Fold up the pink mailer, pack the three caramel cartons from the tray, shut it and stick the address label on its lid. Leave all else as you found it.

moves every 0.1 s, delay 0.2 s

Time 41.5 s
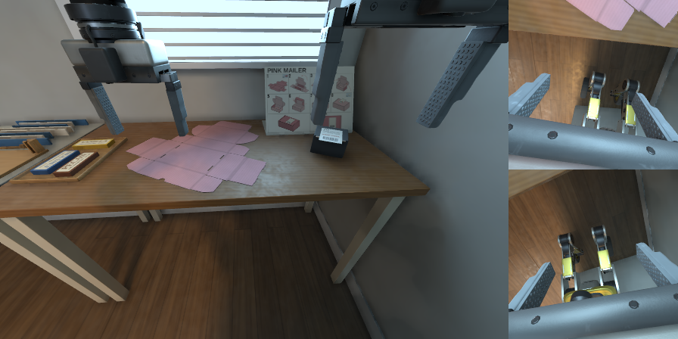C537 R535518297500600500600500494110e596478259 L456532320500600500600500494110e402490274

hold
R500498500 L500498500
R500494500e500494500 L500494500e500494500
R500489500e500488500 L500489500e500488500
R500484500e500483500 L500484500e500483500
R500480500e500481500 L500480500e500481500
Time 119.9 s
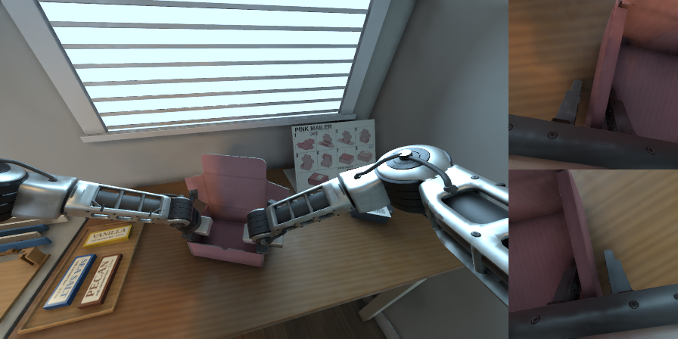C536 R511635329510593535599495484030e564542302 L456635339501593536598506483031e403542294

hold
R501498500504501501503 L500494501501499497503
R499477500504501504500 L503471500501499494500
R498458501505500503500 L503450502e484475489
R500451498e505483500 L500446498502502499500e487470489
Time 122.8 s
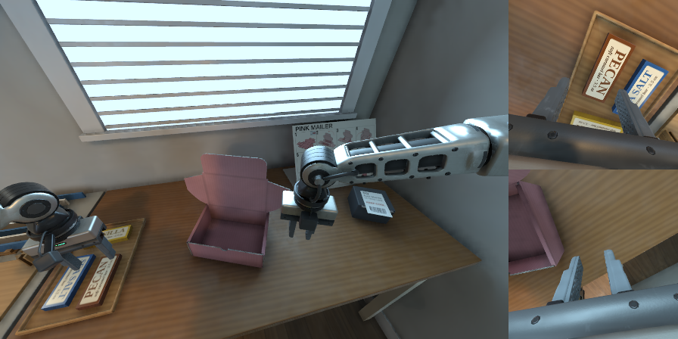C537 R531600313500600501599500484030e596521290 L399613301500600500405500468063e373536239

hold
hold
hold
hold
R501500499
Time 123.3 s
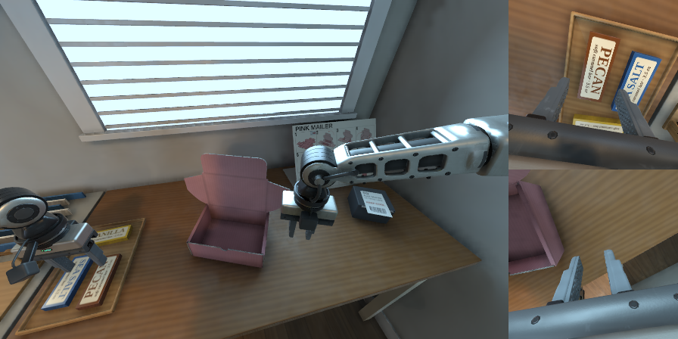C537 R531600313500600501599500484030e596521290 L396614300500600500402500479063e373537235

hold
R501500499
hold
hold
L496519501
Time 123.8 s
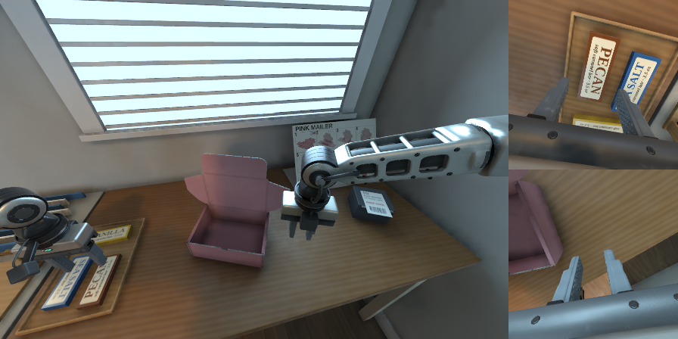C537 R532600313500600501599500484030e596521290 L396614300500600500402500479063e373537235

L493537501
R500500501 L494543500
L498539500
L500528500
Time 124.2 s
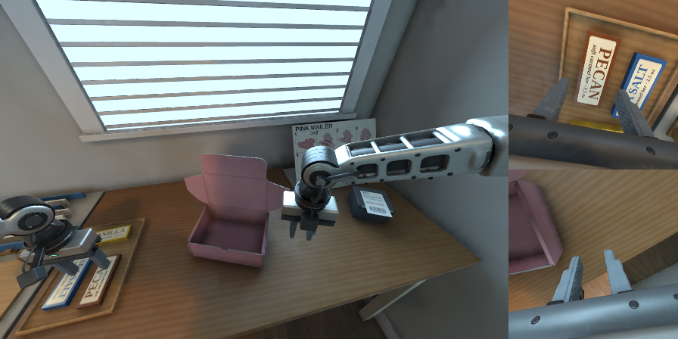C537 R532600313500600501599500484030e596520290 L395622300500600500402500479063e373537239

L500516500
L499507500
hold
hold
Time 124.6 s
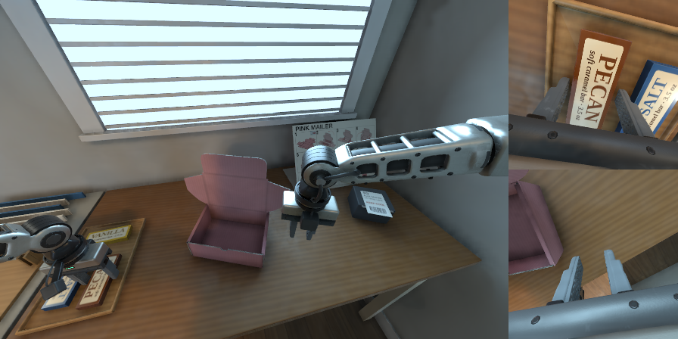C537 R532600313500600501599500484030e596520290 L394635300500600500402500479063e374537246

L501499500500500500487
hold
L500500500
hold
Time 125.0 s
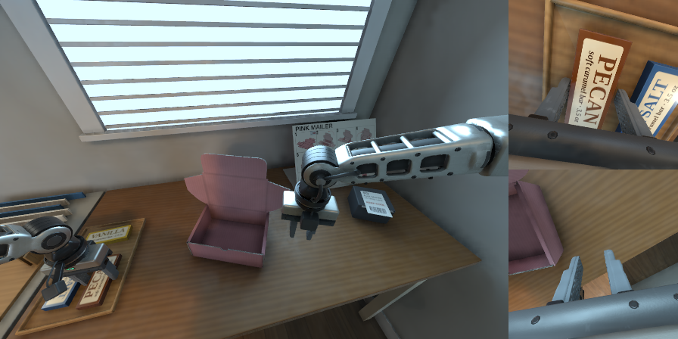C537 R532600313500600501599500484030e596520290 L394635300500600500402500479051e374537246

L500496500
L500477500
L500459500
L500469500
L500490500
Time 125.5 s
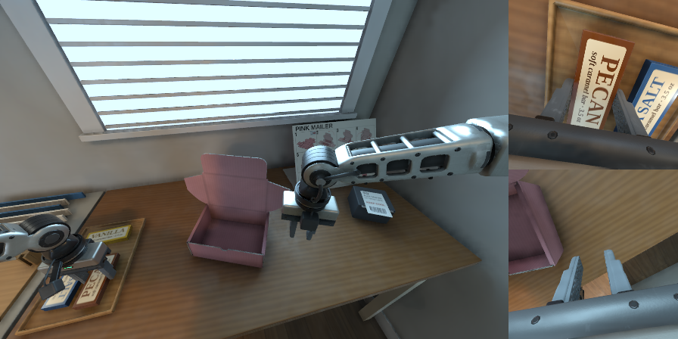C537 R532600313500600501599500484030e596520290 L394631300500600500402500479051e373537243

hold
L500500500
L503498501500498500500
L516487509500488500500
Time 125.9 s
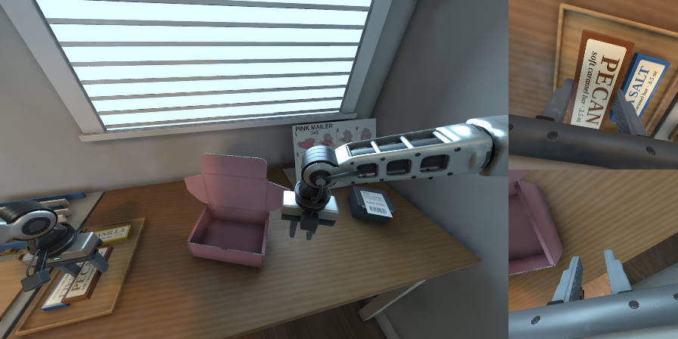C537 R532600313500600501599500484030e596520290 L394623300500600500402500479051e373537239

L531476519500477500500
L539474524500472500500
L541479524500471500500
L543486525500470500500
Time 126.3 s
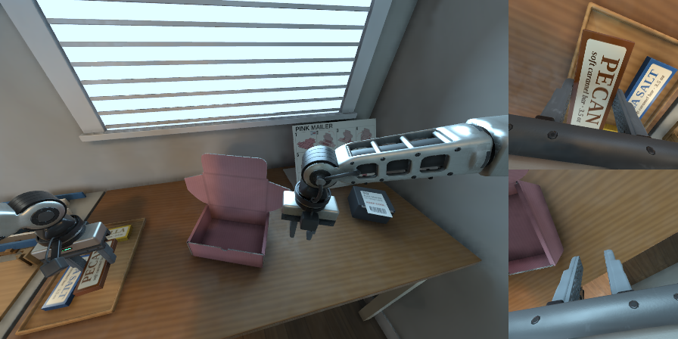C537 R532600313500600501599500484030e596520290 L401617304500600500408500462051e373536243

L544492526500471500500
L544496527500472500500
L544499527500472500500
L546500526500473499500
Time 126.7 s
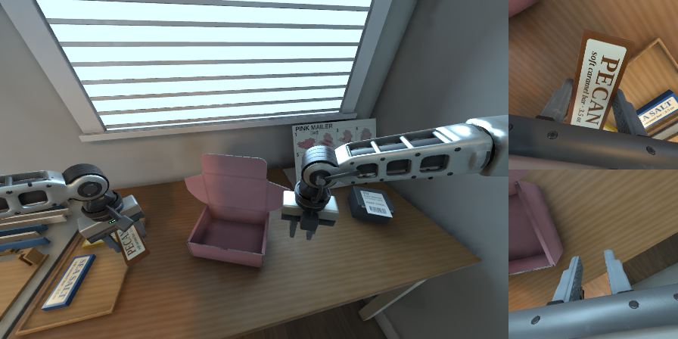C537 R532600313500600501599500484030e596520290 L420611316500600500433500426051e378533262

L547500524501476499500
L548500519500480500500
L549499513500484500500
L551499507501490500500
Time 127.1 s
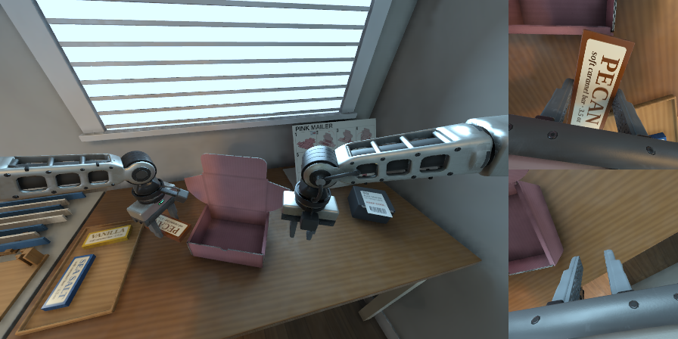C537 R532600313500600501599500484030e596520290 L440611327500600500467500405051e390533281

L552500502501495500500e535500527
L552500498e535498524
L550501497
L544511497
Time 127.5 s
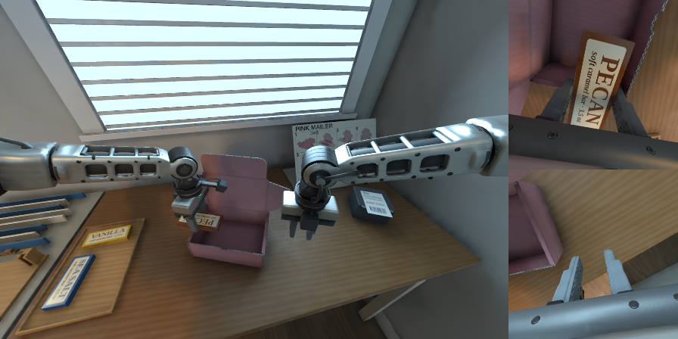C537 R532600313500600501599500484030e596520290 L463611331500600500484500401051e405533295

L535524497
L519537498
L505546499e514524503
L500543500e510520501
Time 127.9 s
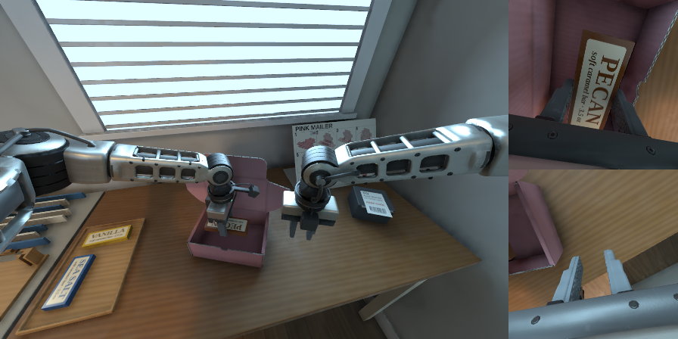C537 R532600313500600501599500484030e596520290 L482616330500600500484500401051e420537303

L499534500
L499518500
L499505500
hold
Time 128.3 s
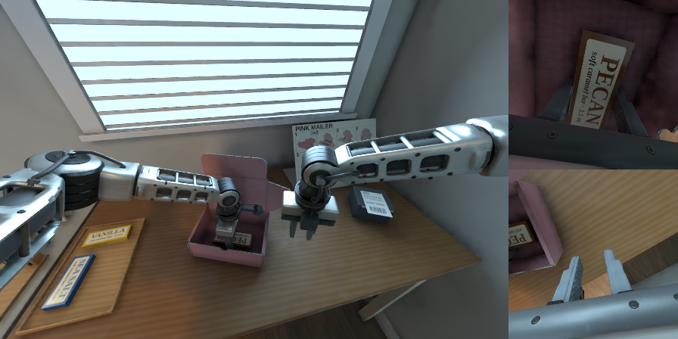C537 R532600313500600501599500484030e596520290 L484634330500600500484500401051e425547304

L500500500
L500500500500500500511
hold
hold
hold
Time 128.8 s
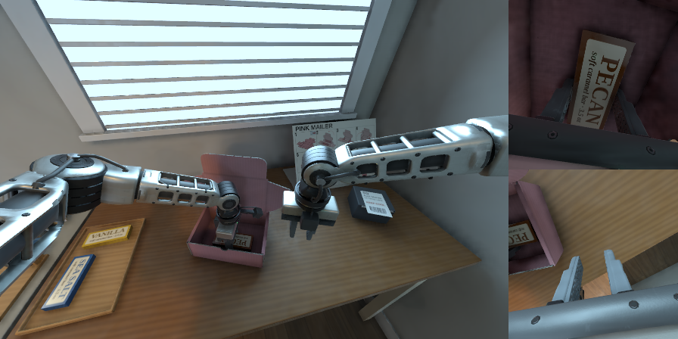C537 R532600313500600501599500484030e596520290 L484636330500600500484500401057e425547304

L500496500
L500477499
L499457498
L496448497
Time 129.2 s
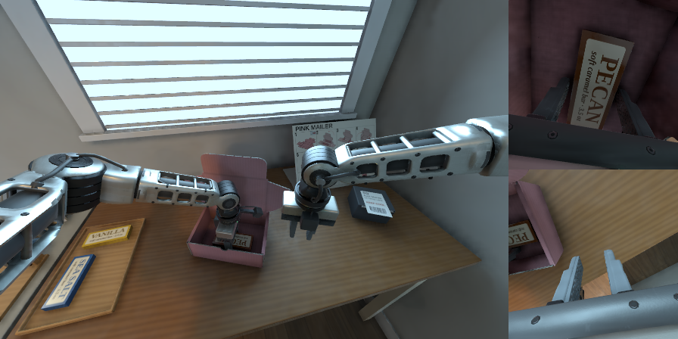C537 R532600313500600501599500484030e596520290 L484634329500600500484500401062e425547304

L491451497e484471496
L474467500
L457484502
L448494503
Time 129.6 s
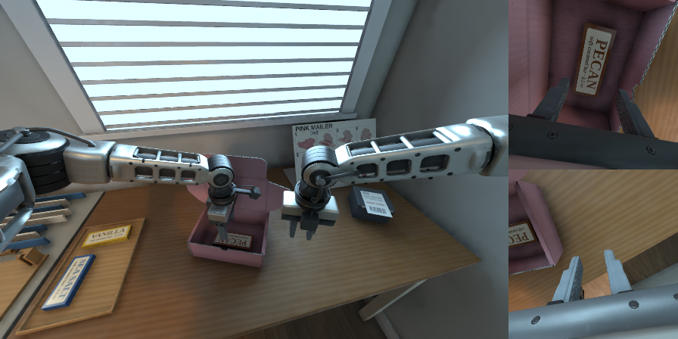C537 R532600313500600501599500484030e596521290 L480612329500600501484501401062e419536303

L446498504
L447500504499498500500
L447500503499497500500e470497474
L446501502500495500500e473497473
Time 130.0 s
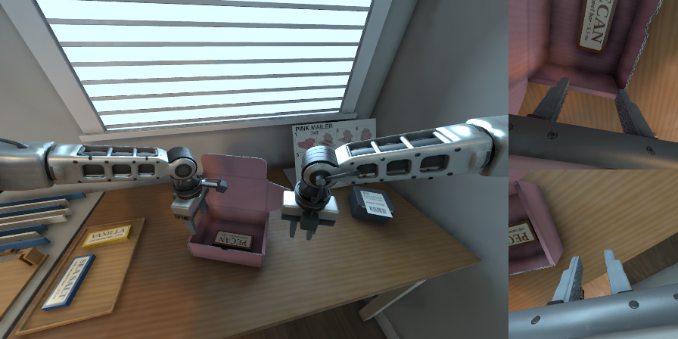C537 R532600313500600501599500484030e596521290 L458610330500600500484500401062e402533293

L447502502500493501500e475500473
L447503501500492501500e479503474
L447503501500492500500e481502474
L447503501500491500500e484501476
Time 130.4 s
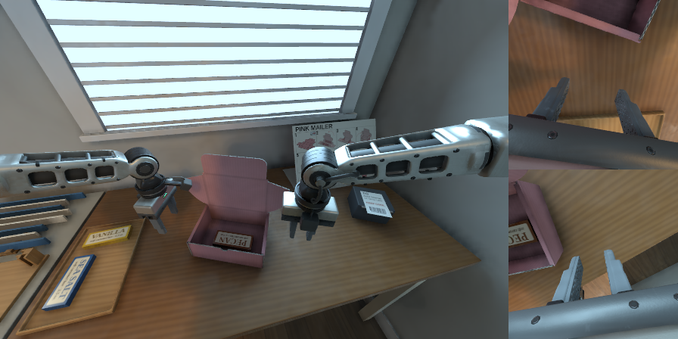C537 R532600313500600501599500484030e596521290 L434611331500600500493500400062e390533281

L447503501500491500500e487501478
L447503501500491501500e489501481
L447504501500491501500
L447504501500491500500
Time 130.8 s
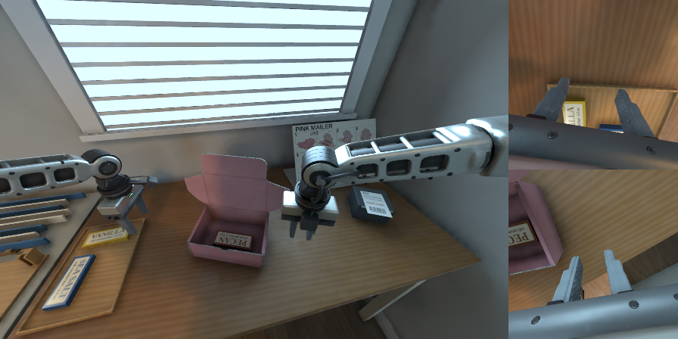C537 R532600313500600501599500484030e596521290 L410612331500600500506500400062e382534270

L446503501500491500500
L447503501500491501500
L451503501500492501500
L470502500500495500500
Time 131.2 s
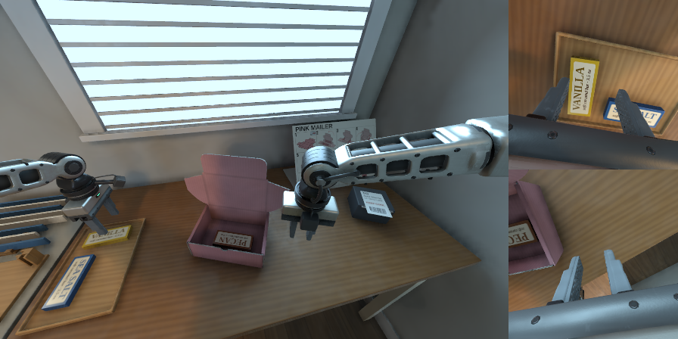C537 R532600313500600501599500484030e596521290 L386613331500600500520500402062e379535264

L490500500
hold
hold
hold
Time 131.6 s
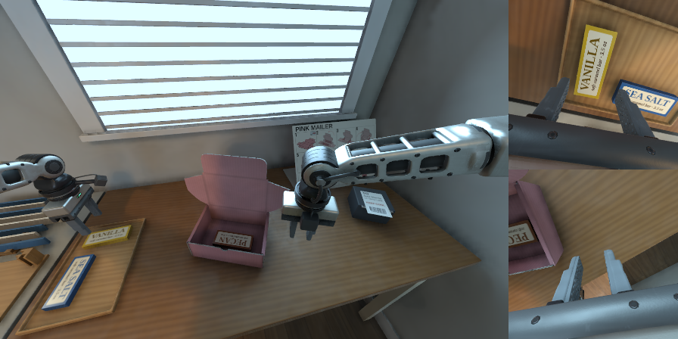C537 R532600313500600501599500484030e596521290 L375614331501600500526499404062e379536263

hold
L503518501
L504536502501499501500e506506513
L503543502
L502540501
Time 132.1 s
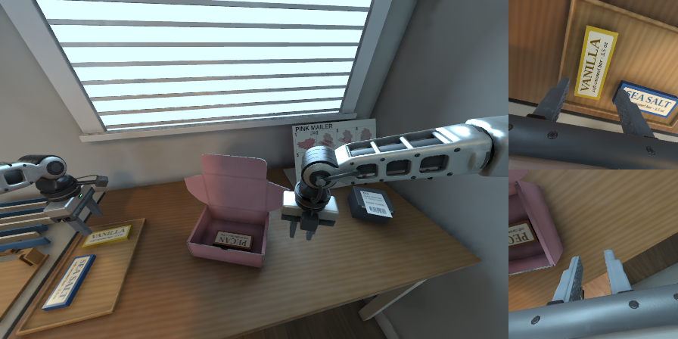C537 R532600313500600501599500484030e596521290 L376617332500600500526500404062e379537264

L501529499
L500516500
hold
L500501500
